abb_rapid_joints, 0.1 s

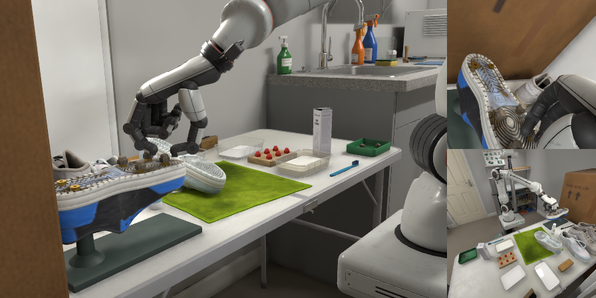R joints -40 -12 124 -11 28 -1, 452 349 864, 9 7 -99, 79 60 11, 8, tips 24 45 154, 25 89 157, 9 62 105, -14 57 94, -30 55 84. Torso joints 282. Base. Camera -164 844 1072, 66 -71 -24, -73 -68 -3
MoveAbsJ [-40.1,-11.7,123.8,-11.3,28.4,-1.3], vmax, fine, tool0;
g_MoveTo 8.4;
Set_thumb [24.1,45.3,154.4];
Set_index [24.7,88.5,156.7];
Set_middle [9.2,61.6,105.2];
Set_ring [-13.6,57.3,93.9];
Set_little [-30.4,55.2,84.4];
Set_torso [282.1];
Set_base [0.0,0.0,0.0];

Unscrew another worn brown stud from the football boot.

MoveAbsJ [-44.0,-11.8,124.0,-31.1,31.1,23.5], vmax, fine, tool0;
g_MoveTo 8.3;
Set_thumb [24.2,44.7,154.5];
Set_index [24.6,88.6,156.9];
Set_middle [9.2,61.8,105.5];
Set_ring [-13.7,57.1,93.6];
Set_little [-29.6,55.9,84.0];
Set_base [0.0,0.1,0.0];
